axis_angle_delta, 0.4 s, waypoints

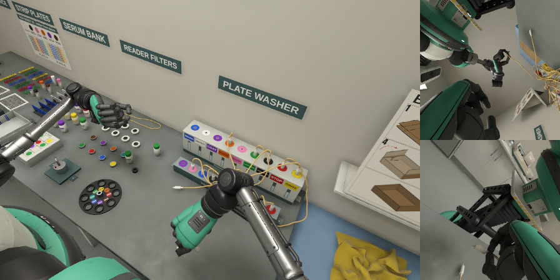R 275 -170 151, 6 27 -96, -98 20 -1, 0, tips 18 39 106, 19 52 108, 7 45 62, -10 43 56, -22 42 50. L 464 169 277, 54 -84 10, 84 54 0, 6, tips 17 -32 106, 18 -62 108, 6 -44 74, -10 -40 66, -21 -39 59. Base. Camera 77 -306 754, 63 32 -70, 51 -86 7

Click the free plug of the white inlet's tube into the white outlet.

right position: 4.9 5.3 3.9; rotation: 0.59 -0.21 -0.78 25.1; thumb: 0.3 1.8 -1.2; index: 0.4 -1.7 -1.3; ring: 0.0 0.0 0.0; little: 0.0 0.0 0.0
left position: 0.1 0.3 0.1; gripper: 0.6; thumb: 0.0 0.0 0.0; index: 0.0 0.0 0.0; middle: -0.1 0.0 0.0; ring: 0.0 0.0 0.0; little: 0.0 0.0 0.0
